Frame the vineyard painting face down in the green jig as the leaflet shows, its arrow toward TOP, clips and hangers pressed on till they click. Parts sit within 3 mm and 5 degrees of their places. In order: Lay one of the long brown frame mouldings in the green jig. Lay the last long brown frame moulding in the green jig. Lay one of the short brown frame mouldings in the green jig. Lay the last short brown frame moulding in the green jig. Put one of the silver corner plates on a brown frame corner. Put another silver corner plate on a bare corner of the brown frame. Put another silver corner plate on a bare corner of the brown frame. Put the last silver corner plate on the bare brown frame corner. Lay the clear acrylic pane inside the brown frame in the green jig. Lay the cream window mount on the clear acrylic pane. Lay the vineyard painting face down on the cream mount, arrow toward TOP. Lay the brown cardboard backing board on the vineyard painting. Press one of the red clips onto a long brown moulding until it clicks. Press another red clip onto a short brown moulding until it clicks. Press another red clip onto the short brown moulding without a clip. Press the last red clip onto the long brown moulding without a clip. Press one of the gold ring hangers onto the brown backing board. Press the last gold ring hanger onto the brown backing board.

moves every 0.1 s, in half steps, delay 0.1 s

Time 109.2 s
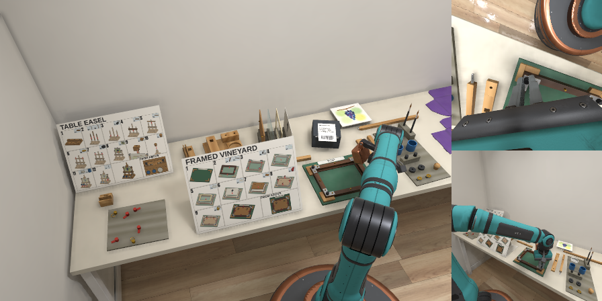C544 R625794496500600500431500428011

hold
hold
R499502499
hold
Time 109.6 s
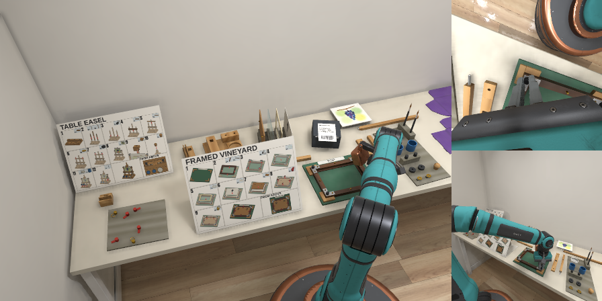C544 R625797496500600500431500428011

hold
R499502499500498500517
hold
hold
hold
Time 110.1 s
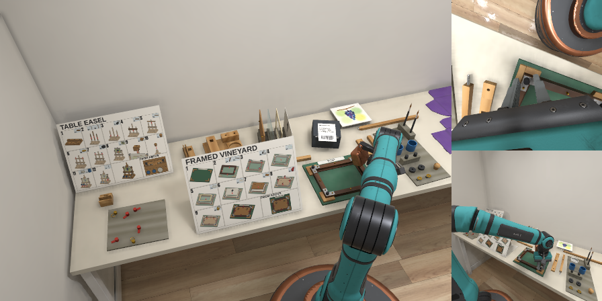C544 R625797496500600500431500427028

R500486497
R500464497
R486440508500504500496
R460422524500510500500
R426420547500518503500
